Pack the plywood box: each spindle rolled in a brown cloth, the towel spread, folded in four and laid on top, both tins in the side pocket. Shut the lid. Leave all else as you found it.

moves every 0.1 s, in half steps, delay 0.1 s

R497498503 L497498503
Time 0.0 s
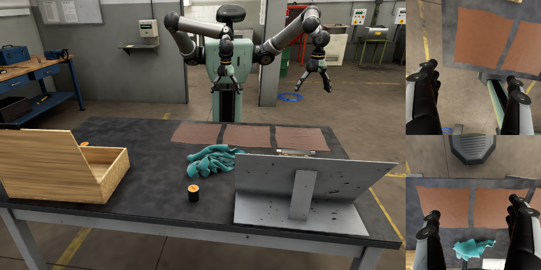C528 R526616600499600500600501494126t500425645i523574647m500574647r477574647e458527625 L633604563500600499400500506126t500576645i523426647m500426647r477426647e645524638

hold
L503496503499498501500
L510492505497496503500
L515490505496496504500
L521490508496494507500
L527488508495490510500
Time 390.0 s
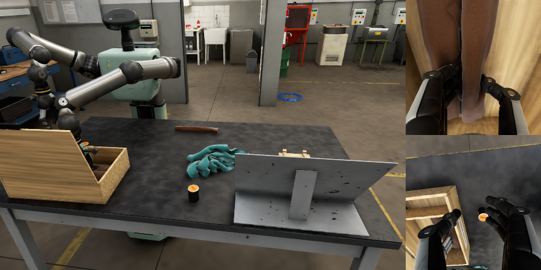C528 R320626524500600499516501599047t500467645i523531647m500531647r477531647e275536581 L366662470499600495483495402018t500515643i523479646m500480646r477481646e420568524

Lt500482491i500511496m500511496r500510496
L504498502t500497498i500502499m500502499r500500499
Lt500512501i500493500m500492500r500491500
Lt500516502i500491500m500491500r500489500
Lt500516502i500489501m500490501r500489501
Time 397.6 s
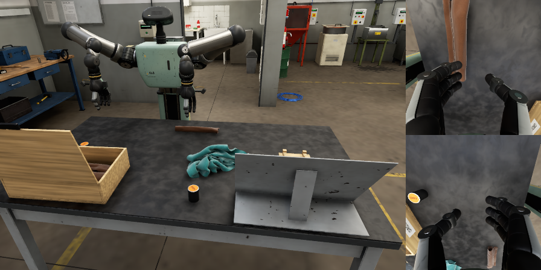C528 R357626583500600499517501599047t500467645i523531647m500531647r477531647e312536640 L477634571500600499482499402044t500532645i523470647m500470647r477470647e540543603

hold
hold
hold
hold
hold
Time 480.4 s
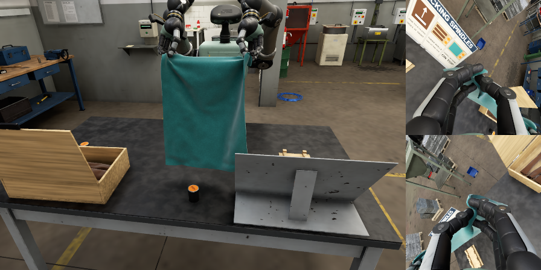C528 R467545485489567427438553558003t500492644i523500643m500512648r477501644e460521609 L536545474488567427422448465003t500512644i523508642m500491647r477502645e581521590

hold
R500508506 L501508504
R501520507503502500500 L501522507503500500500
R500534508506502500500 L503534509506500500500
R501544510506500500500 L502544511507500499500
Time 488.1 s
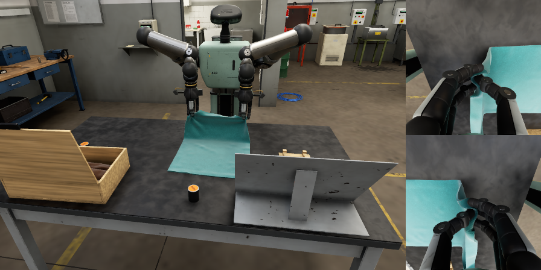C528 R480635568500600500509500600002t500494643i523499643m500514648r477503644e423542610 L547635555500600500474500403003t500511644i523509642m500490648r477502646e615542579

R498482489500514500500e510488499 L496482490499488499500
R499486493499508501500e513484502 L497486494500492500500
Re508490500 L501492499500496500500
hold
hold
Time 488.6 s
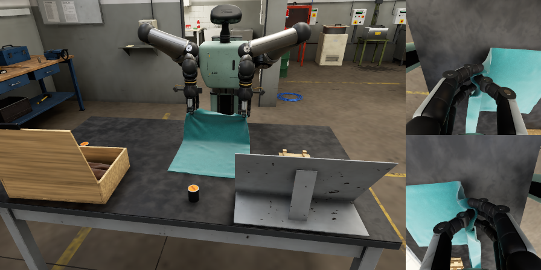C528 R480632565500600499518501598002t500494643i523499643m500514648r477503644e425539610 L547632552500600500482500402003t500511644i523509642m500490648r477501646e614540579

hold
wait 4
B502500500
B509501499
B519501498
B529502498
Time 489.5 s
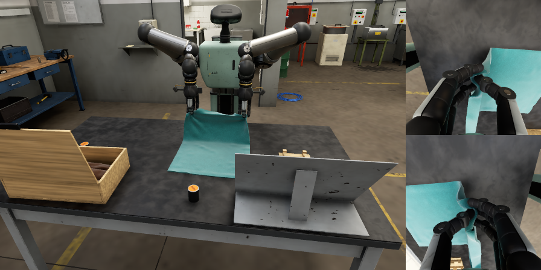C528 R480632563500600499518501598002t500494643i523499643m500514648r477503644e424539607 L546631551500600500481500402003t500511644i523509642m500490648r477501646e613540575

B537502498
B543503497
B548503496
B552503496
B551503496
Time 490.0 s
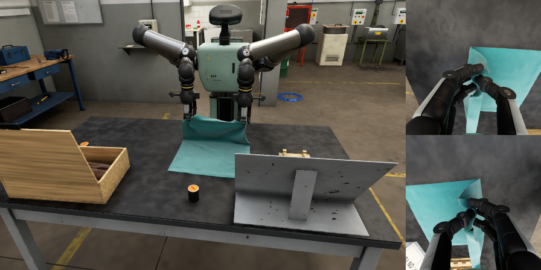C528 R476632543500600500519501598002t500494643i523499643m500514648r477503644e422539589 L543632530500600500480500402003t500511644i523509642m500490648r477501646e610540556

L500498503 B550503496
B547503496
B542502497
B534502498
B525502498
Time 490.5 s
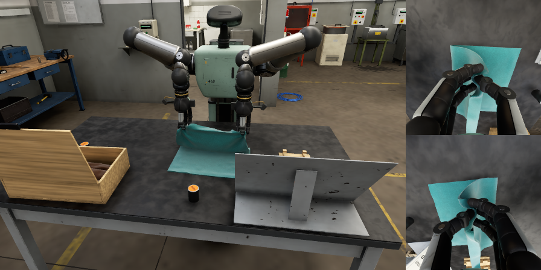C528 R472632516499600500520500598002t500494643i523499643m500514648r477503644e417539562 L538632502500600500479500402003t500511644i523509642m500490648r477501646e606540526

L501496507 B516501498
B507500499
hold
hold
hold
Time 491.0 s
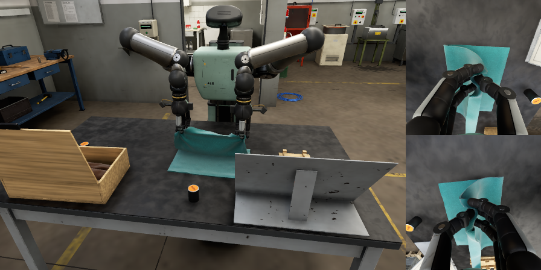C528 R470632511499600499521501598002t500494643i523499643m500514648r477503644e417539558 L537632497500600500479500402003t500511644i523509642m500490648r477501646e605540522

hold
hold
hold
hold
hold
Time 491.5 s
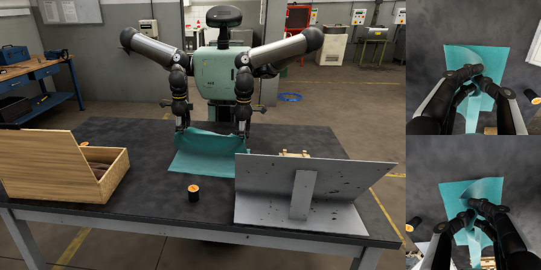C528 R470632511499600500521500598002t500494643i523499643m500514648r477503644e417539558 L537632496500600500479500402003t500511644i523509642m500490648r477501646e604540521

hold
hold
R497508491 L500510492501500499500e489498497
R498520480503500500500 L499520482504500499500e479502492
R495532469507500499500 L495530469506498500500
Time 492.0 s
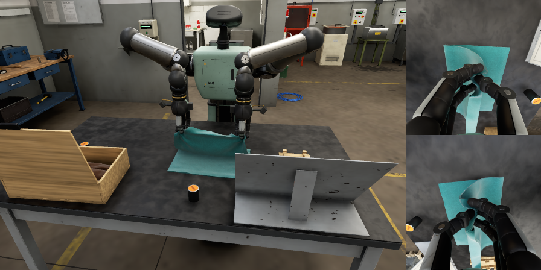C528 R470633510499600499521501598002t500494643i523499643m500514648r477503644e417539558 L537633496500600501479501402003t500511644i523509642m500490648r477501646e604540521

R496540460509500497500 L497540462507498499500
R493546457507500499500 L497548459507500499500
R493548460507500499500 L496548460507500499500
R493548463507500499500 L495548466507498499500
R494550467509500497500 L495548469507498499500
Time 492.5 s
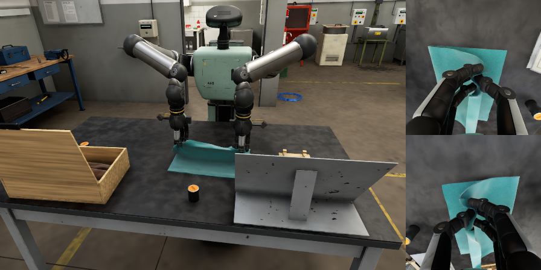C528 R469645499501600508521492598002t500494643i523499643m500514648r477503645e424548547 L535646485502600509479509403003t500511644i523509642m500490648r477501646e594548515

R494550470507500499500 L497548470507500499500
R494548473506500497500 L497548473506500497500
R495540477506500497500 L498540477506500497500
R495532483504500499500 L498532483504500499500
R498522489503500500500 L498522489503500500500
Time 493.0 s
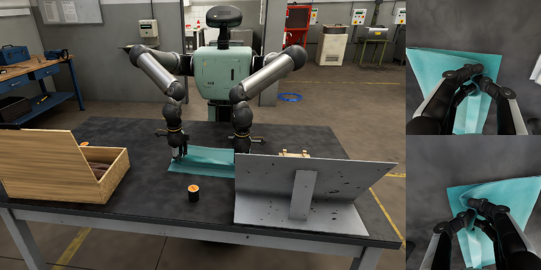C528 R467658491503599515520484597002t500494643i523499643m500514648r477503645e431557540 L534658477504599516480516403003t500511644i523509642m500490648r477501646e585557511

R499514493 L500514494
R499508499 L501508499
R500502503500500500500
hold
hold
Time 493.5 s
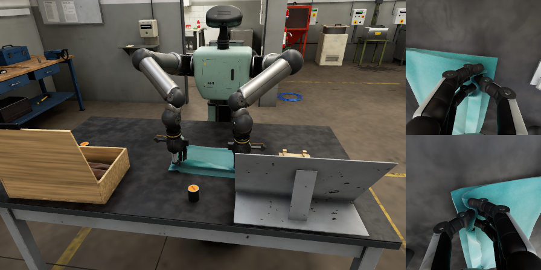C528 R467661489503599517520483597002t500494643i523499643m500514648r477503645e432559539 L534661475503599517479517404003t500511644i523509642m500490648r477501646e583559510

hold
Lt500482491
Rt500505497i500506501m500491496r500502500 Lt500489494i500493502m500508495r500501498
Rt500490501i500518503m500503498r500514502 Lt500505499i500483504m500495498r500485501
Rt500478502i500522503m500513498r500522502 Lt500517501i500471504m500484499r500475501
Rt500476502i500520502m500514498r500523501 Lt500520501i500467503m500483499
Rt500480501i500516501 Lt500518502m500485500r500478500
Rt500490500m500506500r500507500 Lt500509501i500487501m500493500r500489500
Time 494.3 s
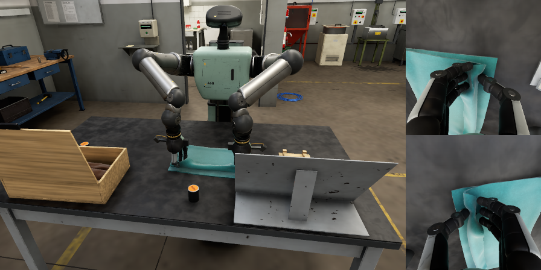C528 R467661489503599517520483597031t500476645i523520646m500525646r477524646e432559539 L534661475503599517480517404030t500524644i523480646m500476647r477480647e583559510

Rt500497500 Lm500498500r500495500
hold
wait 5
R501496501 L500496503
R500494500 L500494500
R499494496 L499494496
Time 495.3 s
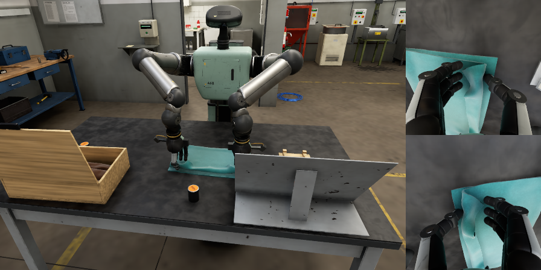C528 R467661489503599517520483597040t500470645i523528647m500528646r477528646e432558539 L534661475503599517480517404040t500530645i523472647m500472647r477472647e583558510

R497492494 L499492493
R497488491 L499488490
R498482489 L498482489
R498478489 L498476489
R497470491 L497470491
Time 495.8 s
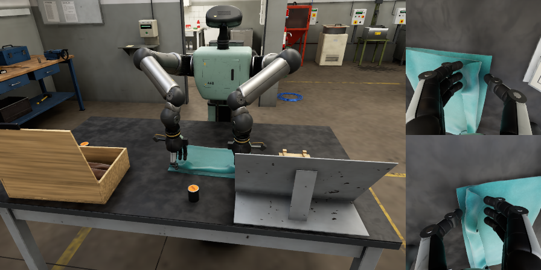C528 R466658486503599517520483597040t500470645i523528647m500528646r477528646e435557538 L533658472503599517480517404040t500530645i523472647m500472647r477472647e581557511

R499466496 L499466496
R500462500 L500462500
R501462504 L501462504
R501476507 L503476506
R501490504 L501490504
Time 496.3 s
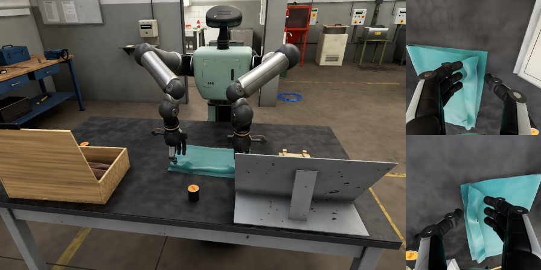C528 R466649485503599516520483597040t500470645i523528647m500528646r477528646e435552540 L533649471503599516480517404040t500530645i523472647m500472647r477472647e580552512

hold
hold
hold
hold
hold
hold
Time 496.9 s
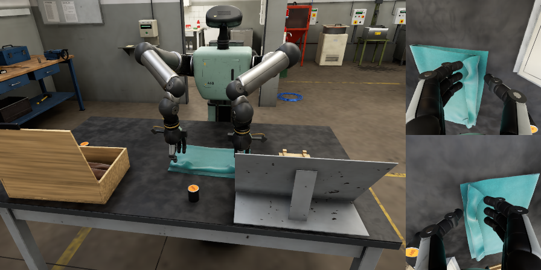C528 R466649485503599517520483597040t500470645i523528647m500528646r477528646e435552540 L533649471503599517480517404040t500530645i523472647m500472647r477472647e580552512

L500498503
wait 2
R505500506494500503500t500497500i500503500m500503500r500503500e497494503 L495500510494500500500t500503500i500497500m500497500r500497500e504494504
R512502510486500502500t500493500i500507500m500507500r500507500e483490511 L491502517486500502500t500507500i500494500m500494500r500493500
R518504513477500505500t500490500i500510500m500510500r500510500e470494515 L488504522477500505500t500510500i500490500m500491500r500490500
R524504513472502505500t500488500i500512500m500511500r500511500e468496516 L485504525473500506500t500512500i500489500m500489500r500489500
R526506514472502505500t500490500i500510500m500510500r500510500e473498515 L481506526470500506500t500510500i500490500m500490500r500490500
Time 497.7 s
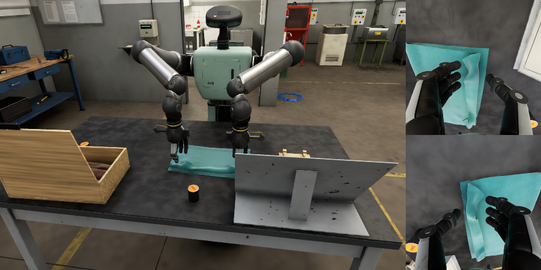C528 R469650487500600505520495598053t500464645i523535647m500535646r477535646e429550543 L531650474501600504479505402053t500536645i523465647m500465647r477465647e588550513

R525508512470500506500t500493500 L479508525470500506500
R522514506470500506500 L480514519470500506500
R520520501472500505500 L478520512470500506500
R519526494473500503500 L480526505474500505500
R514530489479500504500 L483528499480500505500
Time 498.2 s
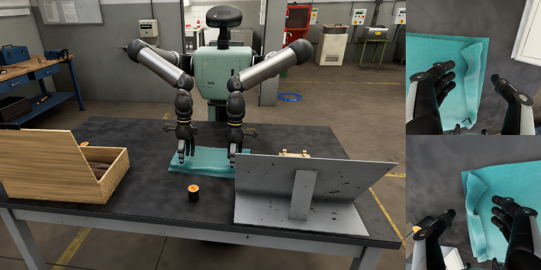C528 R475654487495597477520523595069t500456645i523543647m500543646r477543646e426551544 L525654478495597477480476405069t500544645i523457647m500457647r477457647e592551513

R509526489484500504500 L486524497484500504500
R504518493489500502500 L490518498489500502500
R503508497493500501500 L494508500493500501500
hold
L501498501
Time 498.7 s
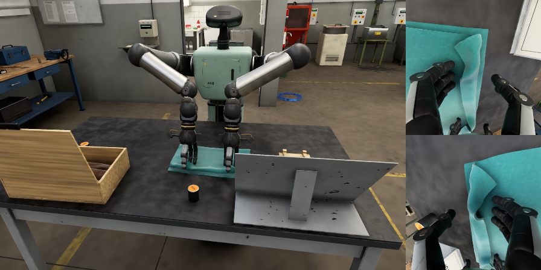C528 R477659484493594467519534592070t500456645i523543647m500543646r477543646e428554542 L522659477493594466481466408069t500544645i523457647m500457647r477457647e590553512

hold
hold
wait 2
R500498500 L500498500
hold
hold
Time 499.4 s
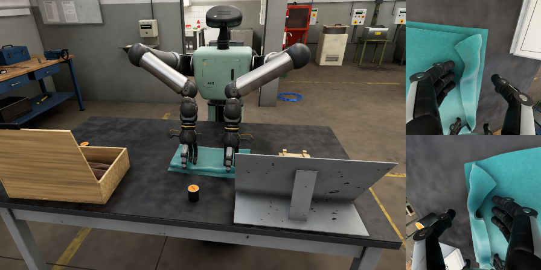C528 R477659484493594467519534592070t500456645i523543647m500543646r477543646e428554542 L522659477493594466481466408069t500544645i523457647m500457647r477457647e590554512

hold
R500500497 L500500497
R497500491 L499500490
R498500486 L498500483
R499500482 L495500480
R498500480 L495500480
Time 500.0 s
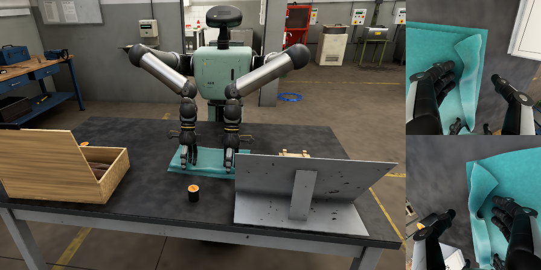C528 R476659482493594467519534592070t500456645i523543647m500543646r477543646e429555542 L522659474493594467481466408069t500544645i523457647m500457647r477457647e590554512

R495498480 L496498479
R495496480 L496496479
R496494481 L495496480
R496492481 L495494480
R496490481 L496490479
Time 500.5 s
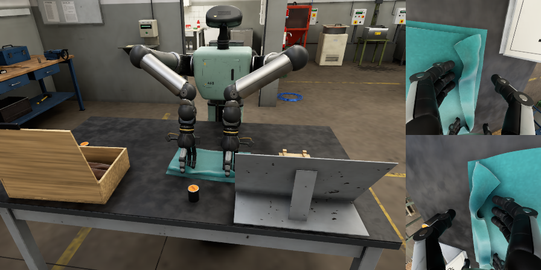C528 R475659476493594467519534592070t500456645i523543647m500543646r477543646e430555541 L520658468493594467481466408069t500544645i523457647m500457647r477457647e588555511

R498490483e510496496 L496490481e490496501
R499490487 L498492486
R499494493 L499494493
hold
hold
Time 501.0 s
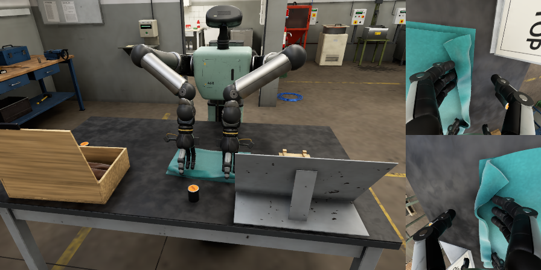C528 R475657472493594467519534592070t500456645i523543647m500543646r477543646e431555540 L520657463493594467481466408069t500544645i523457647m500457647r477457647e586554512

R500498503
hold
hold
L500498503
hold
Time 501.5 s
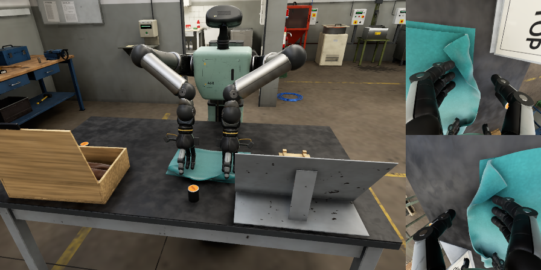C528 R474657472493594467519534592070t500456645i523543647m500543646r477543646e431555540 L519657464493594466481466408069t500544645i523457647m500457647r477457647e586554512

hold
L500498503
hold
hold
hold
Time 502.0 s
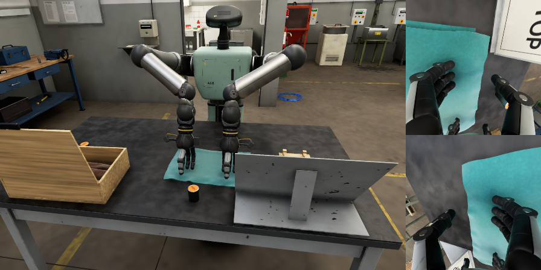C528 R474657472493594467519534592070t500456645i523543647m500543646r477543646e431555541 L519657464493594466481466408069t500544645i523457647m500457647r477457647e586554512

R501496507501504499500 L499496501501504501500
R504494513501510499500 L499494499503510500500
R506492521504516499500 L499492496504516499500
R509490527507520499500 L497492494506520497500
R512488533509526497500 L495488491507526496500
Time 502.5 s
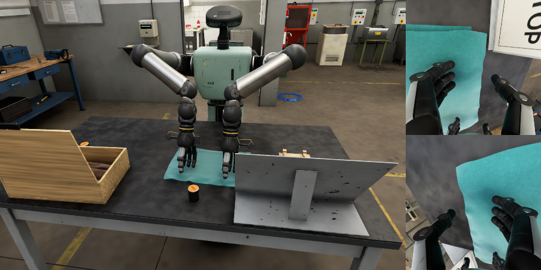C528 R476656476491595470530531590070t500456645i523543647m500543646r477543646e432554540 L519656463491595470470469410069t500544645i523457647m500457647r477457647e587554512

R512488536510530496500 L492486491509530497500
R513488540509532495500 L490486490509532497500
R516488540509534495500 L489488491509534495500
R517490539509534495500 L489492497509534495500
R520494539509534495500 L486494502507534496500
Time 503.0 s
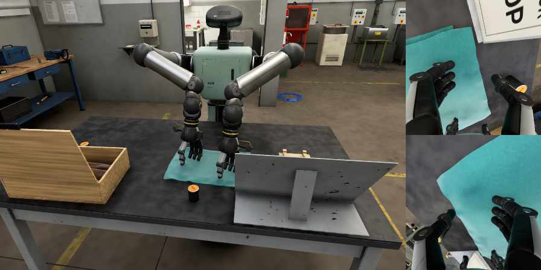C528 R479653484488597480554523581070t500456645i523543647m500543646r477543646e434554540 L516653460488597481446477419069t500544645i523457647m500457647r477457647e584553512

R524498538507534493500e516500493 L483496505506534495500
R526498536506534495500e520492495 L480496508504534493500
R526498536506534495500e521488496 L480498511503534494500
R524498538506534495500e514496498 L481498509503534494500e470512498
R524498535504534493500e509502497 L481498509504534493500
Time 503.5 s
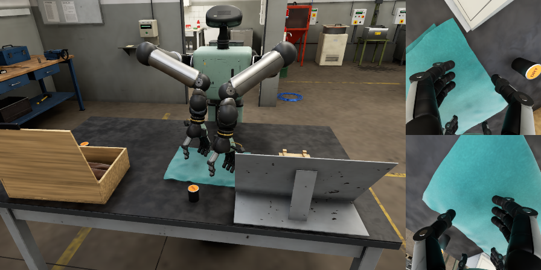C528 R486653495489599490580515558070t500456645i523543647m500543646r477543646e438552539 L511653462489599490420485442069t500544645i523457647m500457647r477457647e576552512

R526498533504534493500e509498497 L480500511506534495500
R524498535504534493500e513492499 L480498508506534495500
R526500536507534493500e509498497 L480498511504534493500e459510503
R526504533506534492500 L480502514503534494500e462516500
R526506528504534493500 L480506516503534494500e465512503
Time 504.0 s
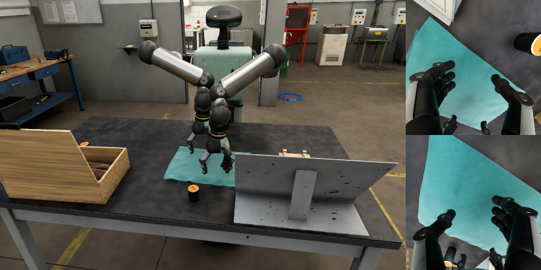C528 R493653504493600497595507529070t500456645i523543647m500543646r477543646e439551539 L505653465493600498405492471069t500544645i523457647m500457647r477457647e566554513

R526510522502534493500 L481510521502534493500e462510506
R528510521500534494500 L479512525500534494500e465512503
R526512519500534494500 L479512525500534494500e469516502
R524512516500530494500 L481512523500530494500
R521512513500526494500 L484510521499526496500
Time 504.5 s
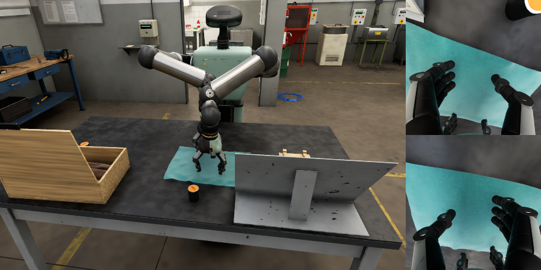C528 R500657509498600499600502499070t500456645i523543647m500543646r477543646e439556537 L500657470498600500400498502069t500544645i523457647m500457647r477457647e558556514

R518508513500524494500 L485508517499524496500
R517506512502520496500 L488506514500520497500
R512506510500516497500 L490504512500516497500e483514502
R510504507500512497500 L494504511500512497500e489516500
R508502506500508497500 L497504508501508499500e490516498
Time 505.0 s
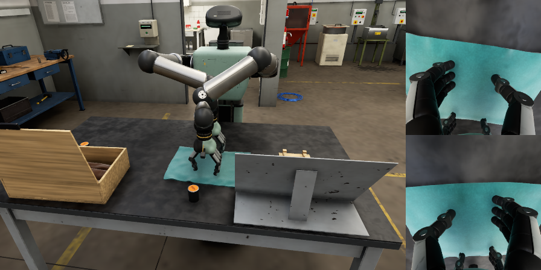C528 R504659511501600500598499481070t500456645i523543647m500543646r477543646e439560536 L497659473502600500402502519069t500544645i523457647m500457647r477457647e553557515

R504500504500504500500
hold
hold
hold
hold
R499506501 L501504501
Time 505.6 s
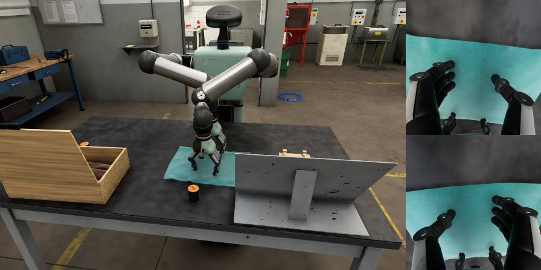C528 R504659512501600500598499479070t500456645i523543647m500543646r477543646e439560536 L496659474502600500402502521069t500544645i523457647m500457647r477457647e553558515

R497514503 L501512501
R497518503 L501516501
R496514501 L503512500
L501506501
R500500503
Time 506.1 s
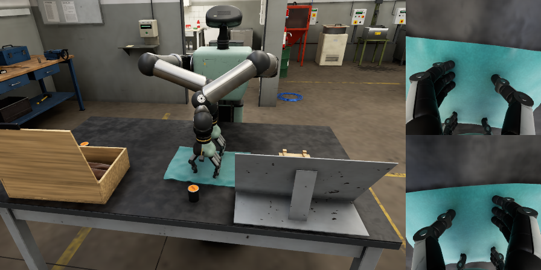C528 R503663511501600500598499479070t500456645i523543647m500543646r477543646e439563535 L496662473502600500402502520069t500544645i523457647m500457647r477457647e553560515

hold
Lt500501500
R501500501
R501502501 L501502501
R500504503 L503504503
R500506503 L503506503
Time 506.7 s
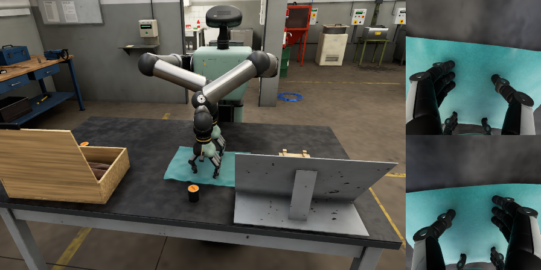C528 R503663512501600500598499479070t500456645i523543647m500543646r477543646e439563535 L496663473502600500402502520070t500544645i523457647m500457647r477457647e553560515

R501506501t500499500 L501506501
R501506501
hold
L501506501
Rt500499500
hold
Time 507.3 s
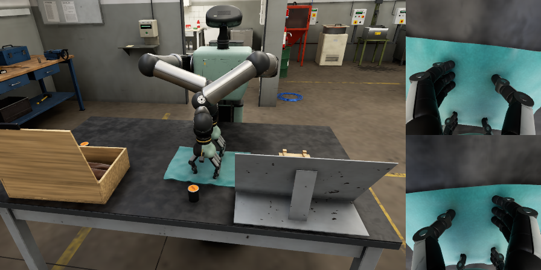C528 R503664512501600500598499479070t500456645i523543647m500543646r477543646e439563535 L496663473502600500402502520070t500545645i523457647m500457647r477457647e552561514

hold
Rt500503500i500497500m500497500r500497500 Lt500497500i500503500m500503500r500503500
Rt500507500i500493500m500493500r500493500 Lt500493500i500506500m500507500r500507500
Rt500510500i500490500m500490500r500490500 Lt500490500i500510500m500510500r500510500
Rt500512500i500488500m500488500r500488500 Lt500488500i500512500m500512500r500512500
R500506503t500512500i500488500m500488500r500488500 Lt500488500i500512500m500512500r500512500
Rt500512500i500488500m500488500r500488500 Lt500488500i500512500m500512500r500512500
R500504503t500512500i500488500m500488500r500488500 Lt500488500i500512500m500512500r500512500
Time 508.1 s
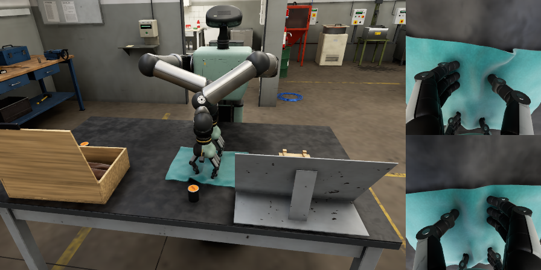C528 R503664512501600499598499479047t500466645i523530647m500530646r477530646e439563535 L496663473502600500402502520047t500534645i523469647m500469647r477469647e552561514

Rt500511500i500495500m500495500r500495500 Lt500496500i500502500m500501500r500501500
Rt500505500i500495500m500495500r500495500 Lt500489497i500506499m500505499r500506499
Rt500505500m500497500 Lt500481493i500510497m500510497r500510497
Rt500505498i500496499r500497499 Lt500478492i500512497m500512497r500512497
Rt500512496i500493498m500494498r500494498 Li500510498m500510498r500510498
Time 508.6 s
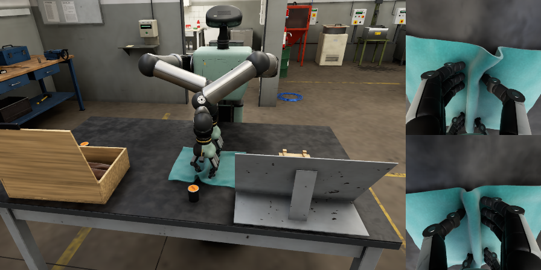C528 R503664512501600500598498479029t500476645i523521647m500522646r477522646e439563535 L496663473502600500402502520020t500518642i523481645m500481645r477481645e552561514

Rt500517494i500491497m500491497r500491497 Lt500489497i500507499m500508499r500508499
Ri500492498m500492498r500492498 L500504503t500494499m500506499r500505499
R500504503t500509497m500494499 Lt500498501i500502500m500504500r500502500
R500504503t500503500i500497500m500496500r500497500 Lt500501502i500500501m500503500r500500501
R500504503t500500501i500499501m500498500r500499501 Lt500502502m500502500
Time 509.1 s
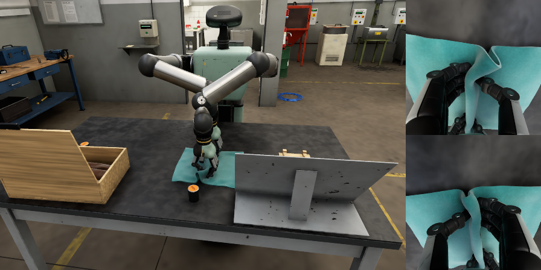C528 R503664512502600500598498479011t500487641i523514645m500516645r477514644e439564535 L496664473502600500402502520011t500513642i523486645m500484645r477486645e552561514

Rt500498501i500500501r500500501 Lt500503502i500499501m500502500r500499501
R500506503t500497502m500499501 Lt500503502i500499501
Rt500497502i500501501r500501501 Lt500503502m500501501r500499501
Rt500497502m500500501 Lt500503502
Lt500503501r500499501
R500504503t500497501 Li500499501
hold
R500506503t500497501
Ri500501501
Rr500502501 Lt500502501
Ri500502501
R500504503 L501504504
hold
L500506503t500502501
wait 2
R500506503
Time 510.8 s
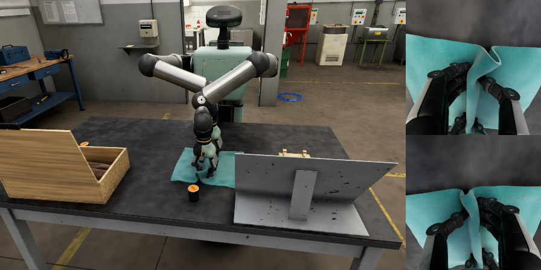C528 R503664512502600499598498479015t500483643i523514646m500516646r477515646e439564535 L496663473502600500402502520014t500516644i523486646m500484646r477486646e552561514

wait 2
Rt500501500i500499500m500499500r500499500 Lt500499500i500500501m500502499r500501500
R500504503t500506498i500497499m500496499r500497499 Lt500494498i500503499m500505498r500503499
Rt500512496i500494498m500493498r500494498 L501504504t500488495i500506498m500508497r500506498
Rt500513495i500493498m500492498r500493498 Lt500486494i500507497m500509497r500507497
R500502503i500494498 Lt500488495i500506498r500506498
Rt500511496m500492498r500494499
R500504503i500495499 L501502501
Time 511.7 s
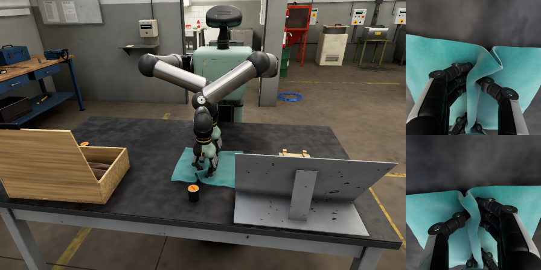C528 R503664511502600500598498479009t500487643i523510645m500514646r477510645e439564535 L496663474502600500402502520009t500512642i523490644m500485645r477490645e553560514

Rt500511496 Li500504499r500504499
Rt500512495m500491497 L501504501
Ri500495498r500495498 Lt500489496
R500502503 Lm500509498r500504499
Ri500495498 Li500504499
R500504503 Lr500505499
Lt500488495i500505499
Lm500510497r500505498
Lr500505498
Li500505498
R500500503 L501500501
R500494503 L501494501
R501484504 L501484501
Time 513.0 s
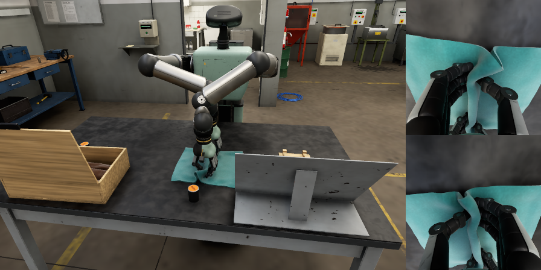C528 R503664511502600500598498479009t500488643i523509645m500514646r477510645e439563535 L496663474502600500402502521008t500512643i523491645m500486646r477491645e553560515

R501472504 L501474501
R501462504 L501462501t500487494r500505498
R503454503e500468508 L501452501
R503446503e505448514 L501446501
R500442503e505446517 L501444501
